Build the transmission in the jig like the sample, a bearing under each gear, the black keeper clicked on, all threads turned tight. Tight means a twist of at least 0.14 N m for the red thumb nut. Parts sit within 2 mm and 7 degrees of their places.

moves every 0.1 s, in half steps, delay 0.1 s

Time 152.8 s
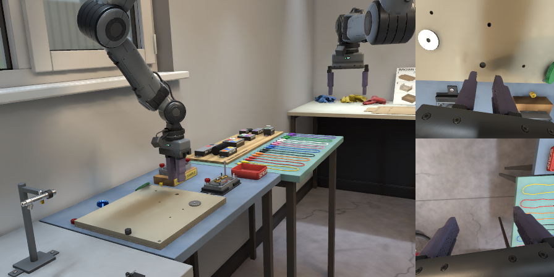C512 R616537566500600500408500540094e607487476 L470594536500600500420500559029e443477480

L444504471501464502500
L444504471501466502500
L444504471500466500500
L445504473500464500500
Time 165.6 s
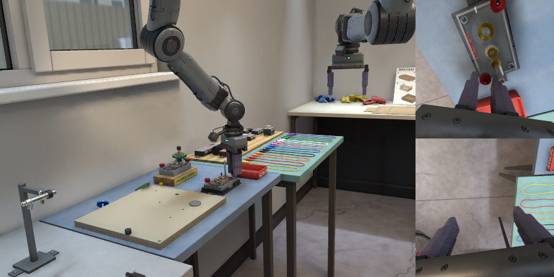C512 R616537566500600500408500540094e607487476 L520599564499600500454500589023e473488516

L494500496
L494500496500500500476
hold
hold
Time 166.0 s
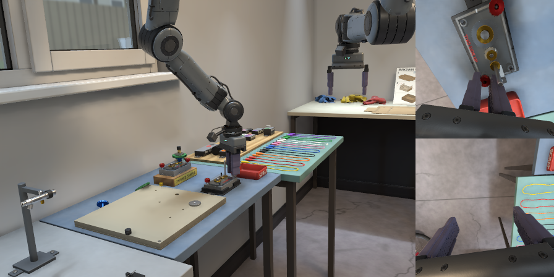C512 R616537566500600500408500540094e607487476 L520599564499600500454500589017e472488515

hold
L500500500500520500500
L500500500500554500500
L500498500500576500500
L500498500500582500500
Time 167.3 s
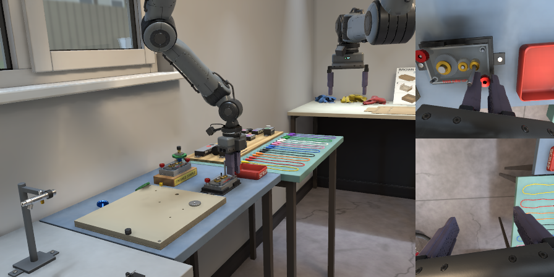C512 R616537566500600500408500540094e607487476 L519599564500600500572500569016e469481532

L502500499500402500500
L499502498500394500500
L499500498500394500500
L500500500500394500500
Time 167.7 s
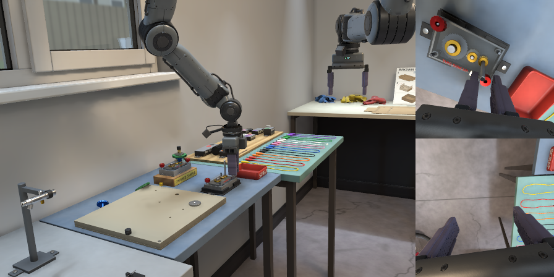C512 R616537566500600500408500540094e607487476 L519599564500600500508500600023e470485522

L500500500501394502500
L500500500501394502500
L500500500500418500476
L500502500500460500500
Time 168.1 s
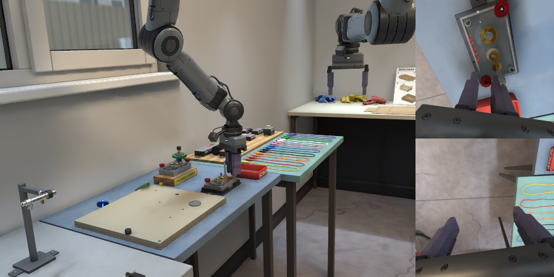C512 R616537566500600500408500540094e607487476 L520599563499600500434500575023e474489512

L500500500500514500500
L501500502502568499500
L499500503502598499500
L500500500500606500500
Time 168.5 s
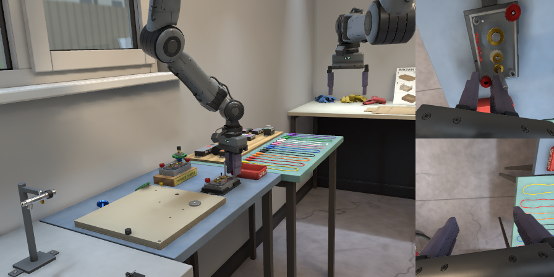C512 R616537566500600500408500540094e607487476 L520599564500600501454499589017e471487517

L500500500500606500500
L500500500500606500500
L500500500500606500500
L500500500500606500500
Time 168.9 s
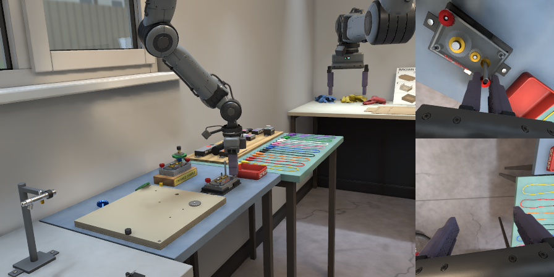C512 R616537566500600500408500540094e607487476 L520599564500600501534499594017e469482528

L499500498500582500510
L499500498500540500506
L499500498500486500500
L500500500500432500500
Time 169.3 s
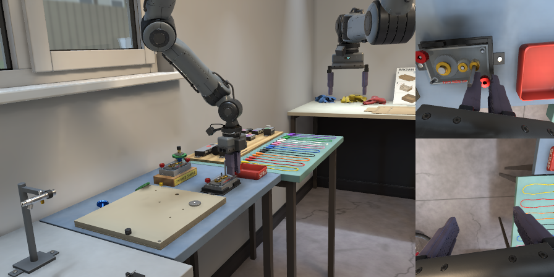C512 R616537566500600500408500540094e607487476 L519599564500600501572499569017e469480532

L502500499500402500500
L502500499500394500500
L500500500500394500500
L500500500500394500500
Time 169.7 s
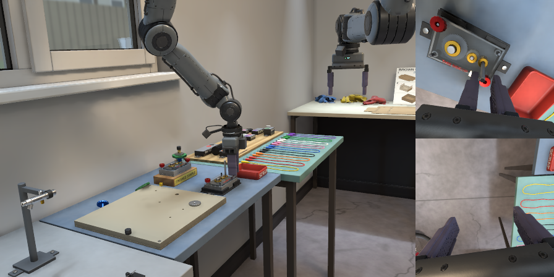C512 R616537566500600500408500540094e607487476 L520599563500600501507499600023e470485522

L500500500500394500500
L500500500500396500500
L500500500500418500477
L500500500501460502500
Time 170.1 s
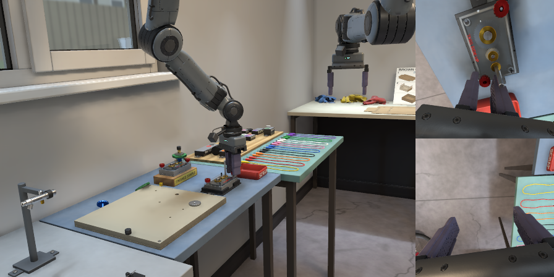C512 R616537566500600500408500540094e607487476 L519599563500600500434500575023e473489512

L498500501501514502500
L501500502500568500500
L501500502499598498500
L501500502500606500500
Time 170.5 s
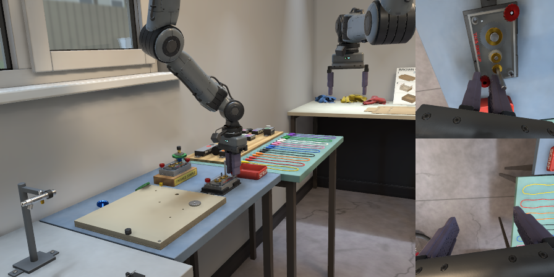C512 R616537566500600500408500540094e607487476 L519599564499600501454499589017e471487518

L500500500500606500500
L502500499500606500500
L502500499500606500500
L502500499500606500500
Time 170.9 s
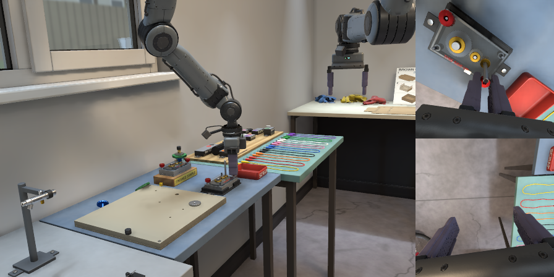C512 R616537566500600500408500540094e607487476 L519599564500600501533499594017e469482529

L499500498500580500500
L499500498500538500500
hold
hold
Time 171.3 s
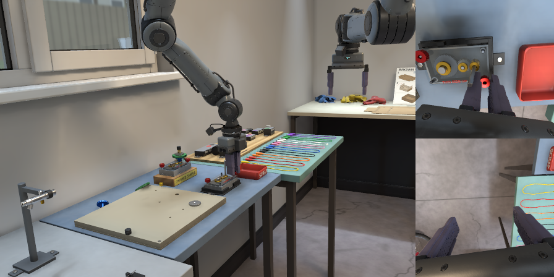C512 R616537566500600500408500540094e607487476 L519599564500600501573499568017e469480533

hold
L502500499500500500510
L502500499500494500507
L502500499500458500500
L500500500500416500500
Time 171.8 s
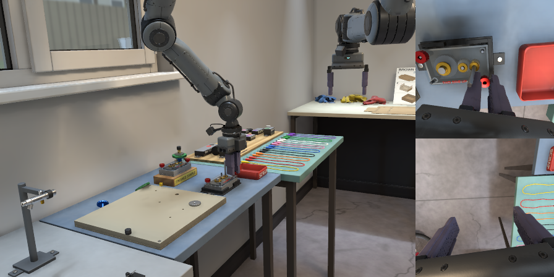C512 R616537566500600500408500540094e607487476 L520599564500600501569499573026e469481532

L499500498500396500500
L500500500500394500500
L500500500500394500500
L500500500500394500500
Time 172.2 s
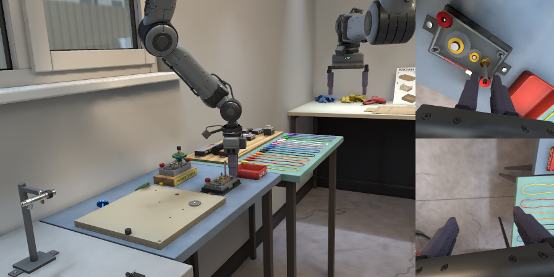C512 R616537566500600500408500540094e607487476 L520599564500600501497499600024e470486521

L500500500500394500500
L500500500500402500476
L500502500500440500500
L500502500500486500500
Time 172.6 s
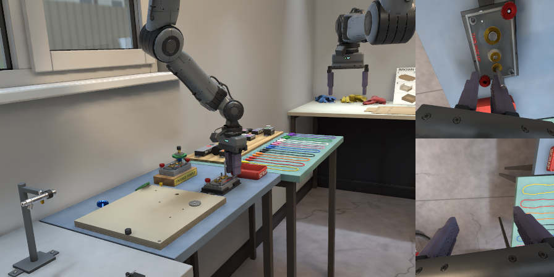C512 R616537566500600500408500540094e607487476 L520599563500600500430500571024e473489512

L499500503500540500500
L501498502500586500500
L501498502500604500500
L500500500500606500500
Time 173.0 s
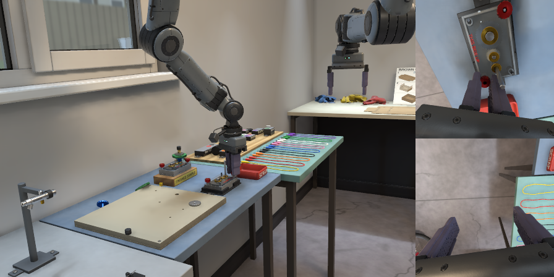C512 R616537566500600500408500540094e607487476 L519600564499600500463500593017e471486520

L500500500500606500500
L502498499500606500500
L502498499500606500500
L502500499500598500510
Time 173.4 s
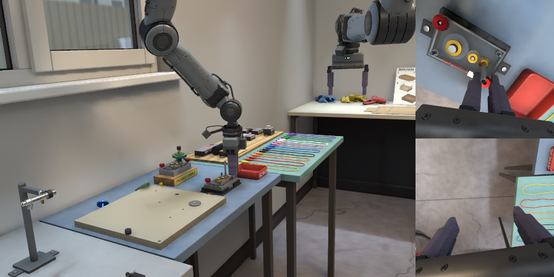C512 R616537566500600500408500540094e607487476 L519600564500600501543499590016e469482530

L500500500500562500507
L499498498500516500500
L501498497500458500500
L502500499500414500500
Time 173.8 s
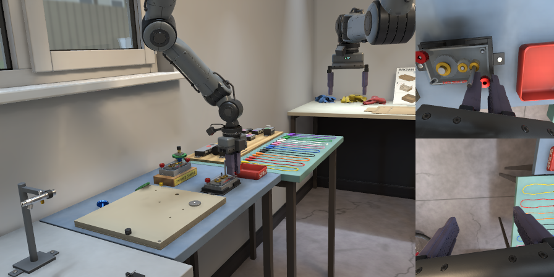C512 R616537566500600500408500540094e607487476 L519599564500600501569499572022e469481532

L500502500500396500500
L498500501500394500500
L498500501500394500500
L500500500500394500500
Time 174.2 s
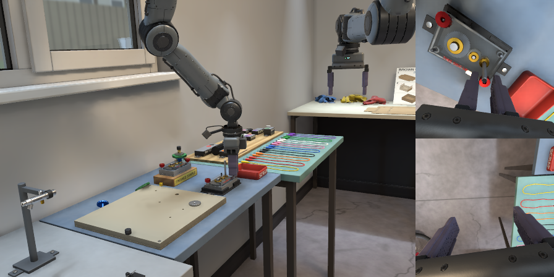C512 R616537566500600500408500540094e607487476 L519599564499600500498500600023e470485522

L501500497500394500500
L499500498500402500476
L500502500500438500500
L501500502500486500500
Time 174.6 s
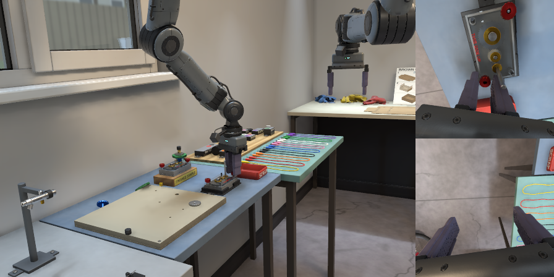C512 R616537566500600500408500540094e607487476 L519600563500600499430500571023e473489513

L499500503502542499500
L501500502502586499500
L501498502501604502500
L501498502500606500500
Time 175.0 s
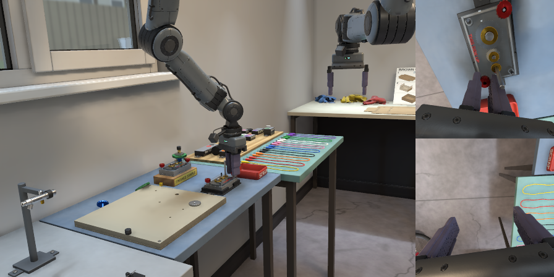C512 R616537566500600500408500540094e607487476 L519600563500600500463500593017e471486520

L500500500500606500500
L502500499500606500500
L502500499500606500500
L502498499500598500510
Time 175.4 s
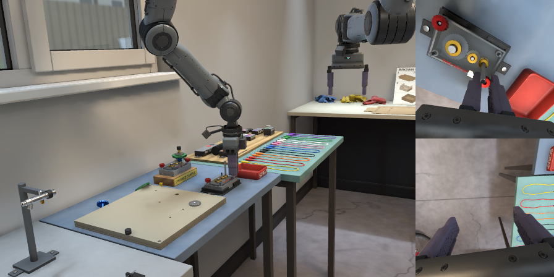C512 R616537566500600500408500540094e607487476 L519600564500600500543500590017e469481531

L499498498500562500507
L499500498500516500500
L500500500500458500500
L500500500500414500500
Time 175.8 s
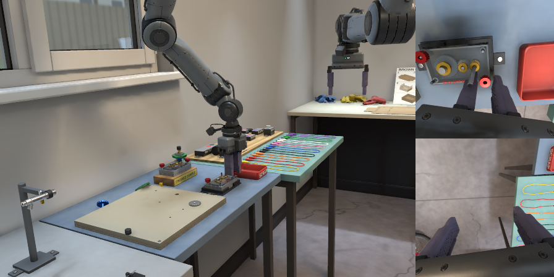C512 R616537566500600500408500540094e607487476 L519600564500600500569500572024e469481532

L501500497500396500500
L500500500500394500500
L499500503500394500500
L500500500501394502500
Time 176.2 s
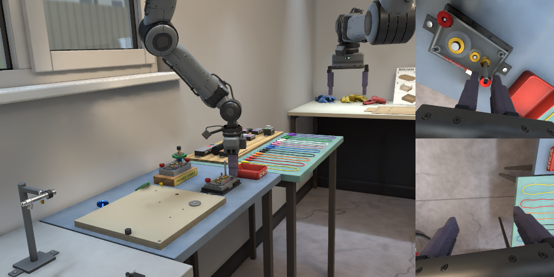C512 R616537566500600500408500540094e607487476 L520599564500600500497500600024e470485522

L501500497501394502500
L499500498500402500476
L498502501500440500500
L500502500500486500500
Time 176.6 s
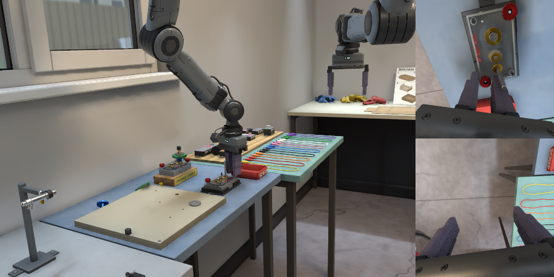C512 R616537566500600500408500540094e607487476 L519600563499600500430500571024e473489513

L501500502502540499500
L501500502502586499500
L503498501500604500500
L503498501500606500500
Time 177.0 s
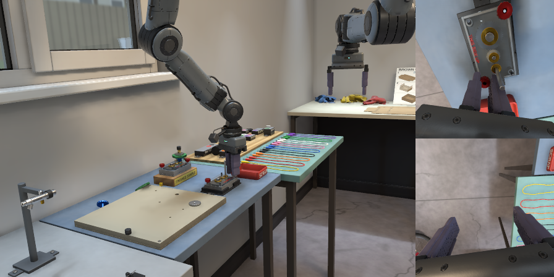C512 R616537566500600500408500540094e607487476 L519600563500600500463499593017e470486520

L503500501500606500500
L502500499500606500500
L502498499500606500500
L501498497500598500500
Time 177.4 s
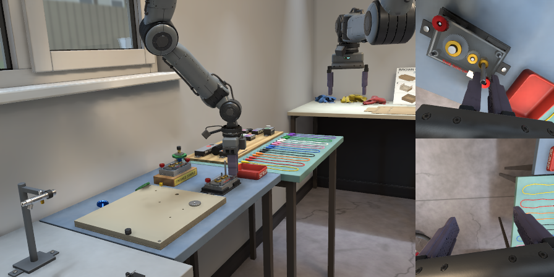C512 R616537566500600500408500540094e607487476 L519600564500600501543499590016e469481531

L501500497500560500500
L501500497500520500500
hold
hold
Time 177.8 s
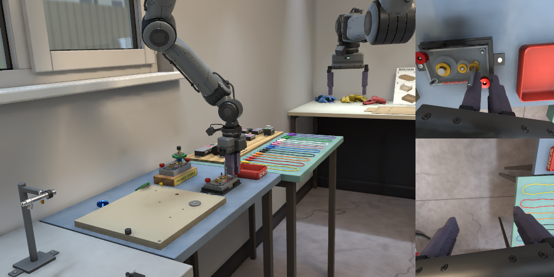C512 R616537566500600500408500540094e607487476 L519600564500600501573499568016e469480534

L502500499500500500510
L502500499500496500507
L502500499500456500500
L502500499500414500500
L499500498500398500500
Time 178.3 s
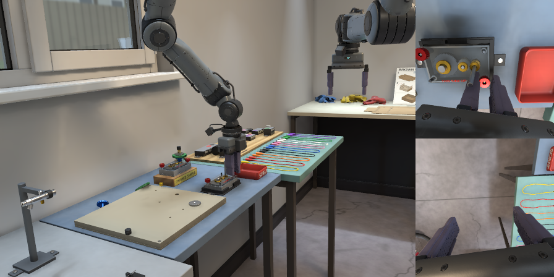C512 R616537566500600500408500540094e607487476 L520600564500600501555499583023e469482530

L498500501500394500500
L498500501500394500500
L500500500500394500500
L500500500500394500500
